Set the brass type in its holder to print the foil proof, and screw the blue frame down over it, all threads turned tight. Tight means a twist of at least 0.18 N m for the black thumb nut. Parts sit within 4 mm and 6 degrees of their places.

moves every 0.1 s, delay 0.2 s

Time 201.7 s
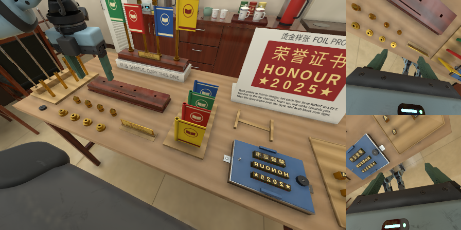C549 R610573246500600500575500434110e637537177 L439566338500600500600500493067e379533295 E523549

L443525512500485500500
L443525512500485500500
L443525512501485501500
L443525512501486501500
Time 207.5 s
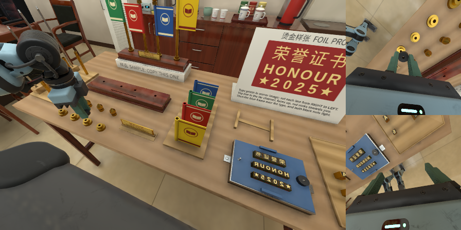C549 R610573246500600500575500434110e637537177 L433594324499600501469499595025e370545286 E523549

L559501474500469499500e537490542
Re499499500 L559500475500469499500e544488541
L559500475499469499500e552489540
L559500475499469500500e556488537
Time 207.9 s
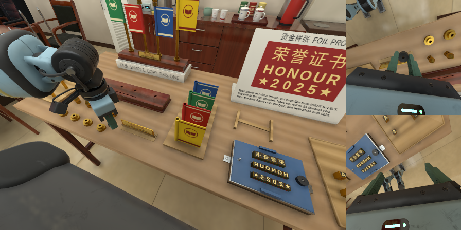C549 R610573246500600500575500434110e637537176 L462594312500600500426499567025e386540303 E523549

L558500475500469500500
L558501475500468499500
L559500475500468499500
L560501477500469500500e571492514
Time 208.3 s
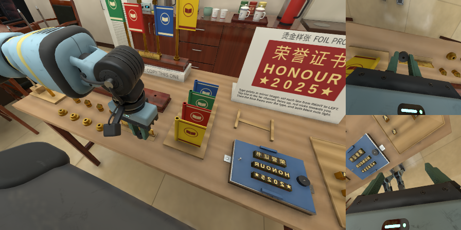C549 R610572245500600500575500434110e637536176 L485593302499600500405499531025e414535318 E523549

L560502480500470500500e569493507
L561504483500470499500e567495500
L561505485500470499500e564498495
L561505490500471499500e561500490
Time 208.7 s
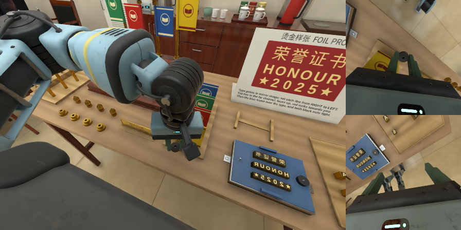C549 R610573246500600500575500434110e637536176 L515595292499600500402499479025e445532321 E523549

L561507496500472499500
L560510503500474499500
L557512508501477499500
L545511508501482500500
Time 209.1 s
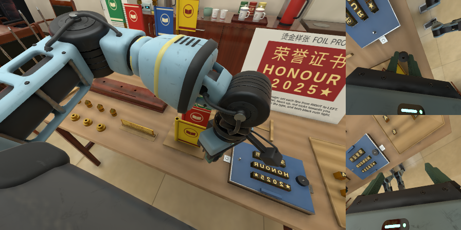C549 R610573246500600500575500434110e637536176 L539597289499600500416499445025e471534316 E523549

L531509507500488500500
L517507506500493499500
L507507504
L502505502
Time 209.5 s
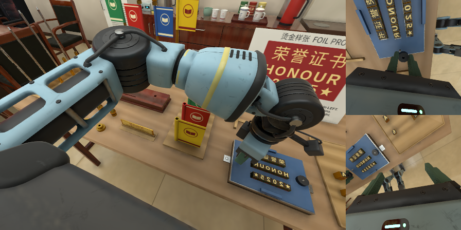C549 R610573246500600500575500434110e637536176 L556602292499600500432499427025e483538310 E523549

L500503501
hold
L500501501
hold
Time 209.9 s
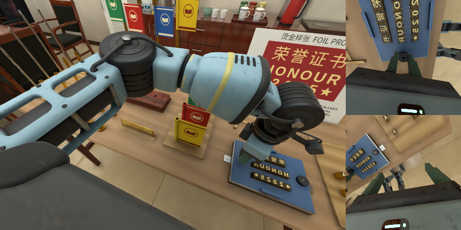C549 R610573246500600500575500434110e637536176 L557604292500600500433500426025e483539310 E523549

hold
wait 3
L499499500
hold
hold
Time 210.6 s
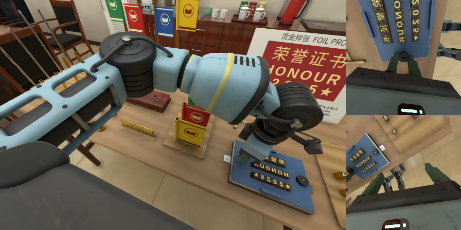C549 R610573246500600500575500434110e637536176 L557604292500600500433500426025e483539310 E523549

hold
L498502500500494500500
L497504501500489500500
L496504501500489500500
L497504501500491500500
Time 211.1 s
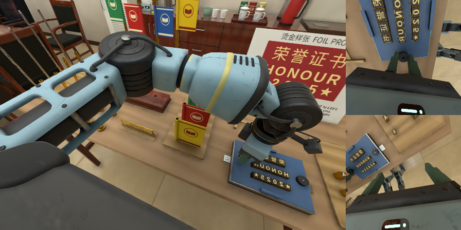C549 R610573246500600500575500434110e637536176 L556604292500600500437500422025e483539310 E523549

L498505500500495500500
L499505500500498500500
L500504500
L500505500
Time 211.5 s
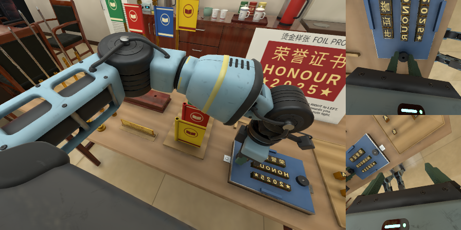C549 R610573246500600500575500434110e637536176 L555606293500600500446500416025e482540311 E523549

hold
hold
L500504500
L500503500
L500502500
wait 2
L500502501
hold
L501502501
L501502502
hold
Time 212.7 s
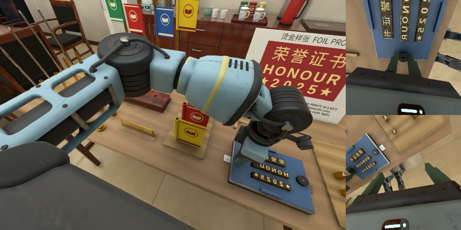C549 R610573246500600500575500434110e637536176 L556606293500600500446500416025e482540311 E523549

L499502502
hold
L497501501
hold
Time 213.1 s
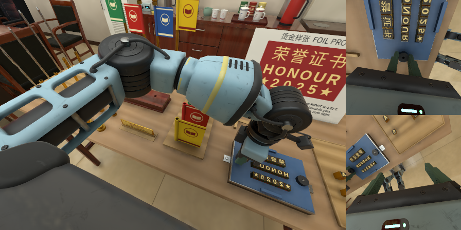C549 R610573246500600500575500434110e637536176 L556607293501600500446500416025e482540311 E523549

hold
L498502501
L498504501
hold
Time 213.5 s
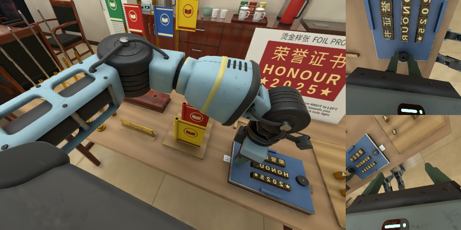C549 R610573246500600500575500434110e637536176 L556607293501600500446500416025e482540311 E523549

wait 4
L497501501
hold
hold
L499501501
L500502501500504501500
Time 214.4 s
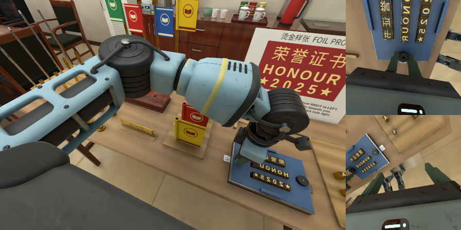C549 R610573246500600500575500434110e637536176 L556608293501600500446500416025e482541311 E523549

L500502501500523501500
L500502501501544501500
L500502501501553500500
L500502501500555500500
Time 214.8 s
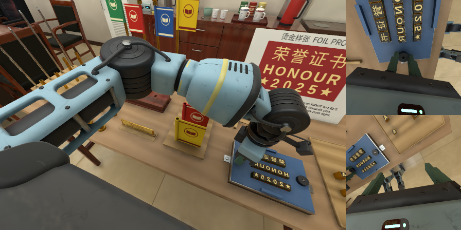C549 R610573246500600500575500434110e637536176 L556608293500600500421500438025e482541311 E523549

L500502501500555500500
L501501501500556500500
L501501501500556500500
L501501501500555499500e500499500
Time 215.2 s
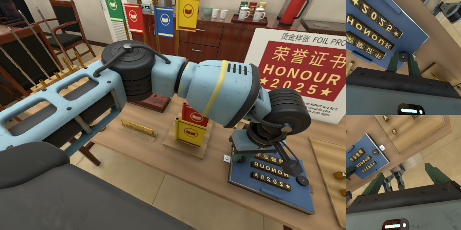C549 R610573246500600500575500434110e637536176 L556608293499600500404500527025e483543311 E523549

L501501500500555499500
L501501500500555499500
L501501500500555499500
L501501500500555499500
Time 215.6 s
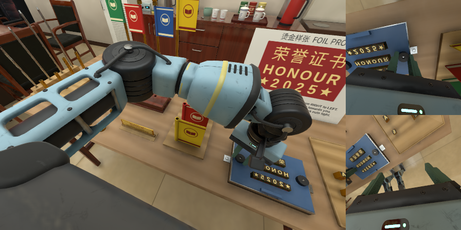C549 R610573246500600500575500434110e637536176 L556608293499600500455499589025e483543311 E523549

L501501500500555499500
L501501500499555499500
L501501500499555499500
L501501500500555499500
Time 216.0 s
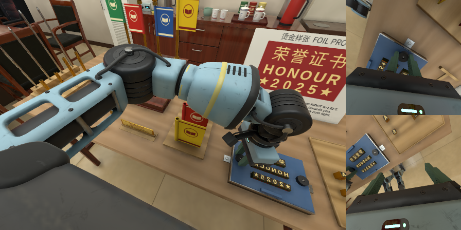C549 R610573246500600500575500434110e637536176 L556608293499600500526500597025e483545311 E523549

L501501500500555500500
L500501500500556500500
L500501500500556499500
L500501500500555500500
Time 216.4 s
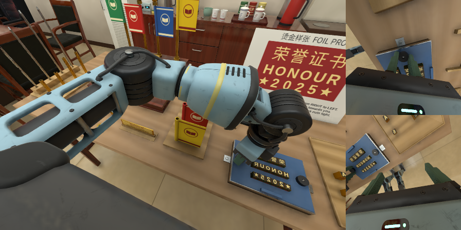C549 R610573246500600500575500434110e637536176 L556608293500600500589500545025e482546311 E523549

L500501500500554500500
L500501500499554500500
L500501500499555500500e500499500
L500501500500555500500
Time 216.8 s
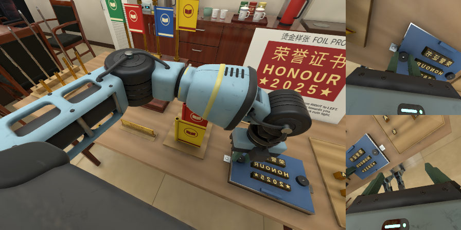C549 R610573246500600500575500434110e637536176 L556608293500600500593501464025e482547311 E523549

L500501500500554499500
L500501500499554500500
L500501500500555500500
L500501501500551500500
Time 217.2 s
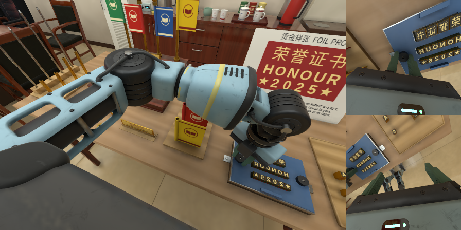C549 R610573246500600500575500434110e637536176 L556608293500600500527500404025e482546311 E523549

L500501501500532500500
hold
hold
hold
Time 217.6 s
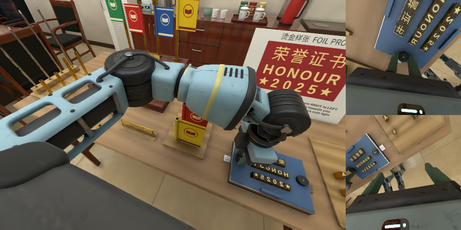C549 R610573246500600500575500434110e637536176 L556608293500600500488500401025e482547311 E523549

L500501500500500500511
L501501500500496500500
L501500500500478500500
L501500500500459500500
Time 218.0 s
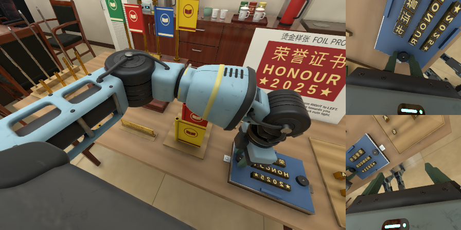C549 R610573246500600500575500434110e637536176 L556608293499600500490500401036e482547311 E523549

L500500500500451500500
L500500500500449500500e500495500
L500499501500449500500
L500499500500449500500
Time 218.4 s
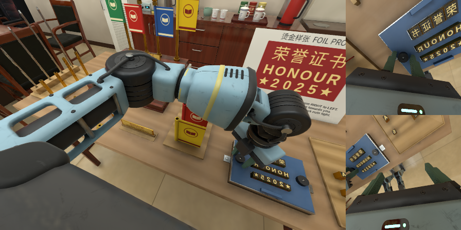C549 R610573246500600500575500434110e637536176 L556608293500600500563500423036e482546311 E523549

L500500500500449500500
L500500500500449500500
L500501500500449500500
L500500500500450500500
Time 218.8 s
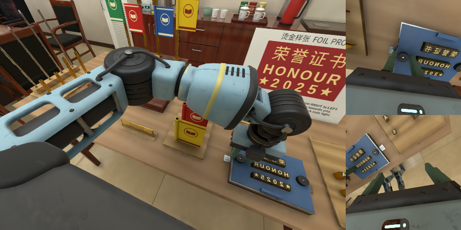C549 R610573246500600500575500434110e637536176 L556608293500600500598500480036e482546311 E523549

L500500500500450500500
L500500500500449500500
L500500500500449500500
L500500500500449500500
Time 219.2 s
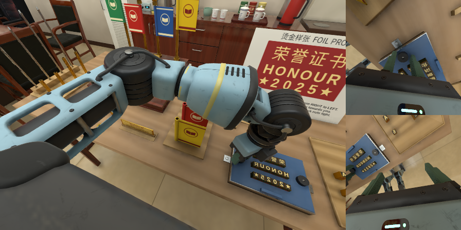C549 R610573246500600500575500434110e637536176 L556608293500600500584500554036e482546311 E523549

L500500500500449500500e500497500
L500500500500450500500
L500500500500450500500
L500500500500449500500
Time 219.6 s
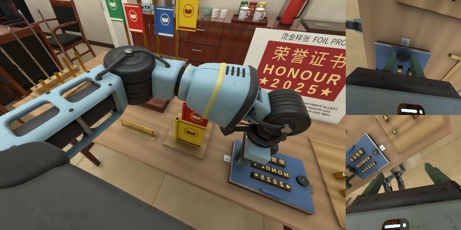C549 R610573246500600500575500434110e637536176 L556608293500600500522500597036e482545311 E523549

L500500500500449500500
L500500500500449500500e502495499
L500500500500449500500
L500500500500449501500
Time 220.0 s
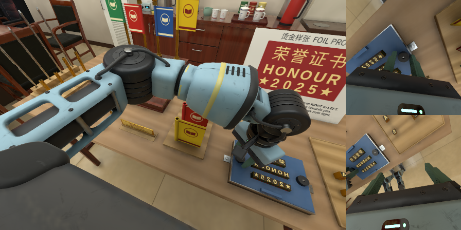C549 R610573246500600500575500434110e637536176 L556608293500600500447500585036e482544311 E523549

L500500500500450501500
L500500500500450500500
L500500500500449500500
L500500500500449500500
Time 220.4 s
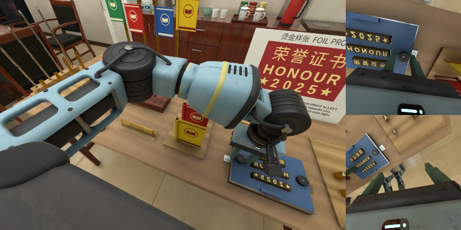C549 R610573246500600500575500434110e637536176 L556608293500600500403500524036e482543311 E523549

L500500500500449500500
L500500500500453500500
L500500500500471500500
L500500500500490500500
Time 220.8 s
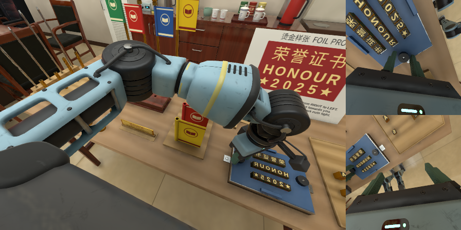C549 R610573246500600500575500434110e637536176 L556608293500600500413500451036e482543311 E523549

hold
L500500500500500500480
hold
hold
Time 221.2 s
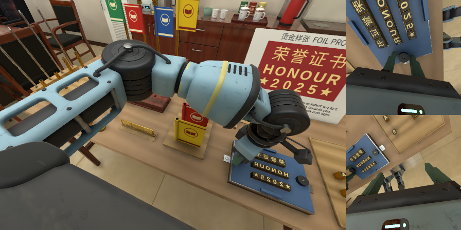C549 R610573246500600500575500434110e637536176 L556608293500600500418500443031e482542311 E523549

hold
L500500500500504500500
L500500500500522500500
L500500500500541500500e500500500
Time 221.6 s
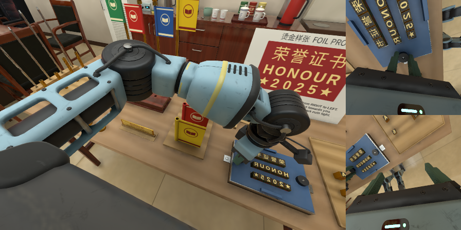C549 R610573246500600500575500434110e637536176 L556608293500600500416500445025e482542311 E523549

L500500500500549500500
L500500501500550500500
L500500501500551500500
L501500501500551500500
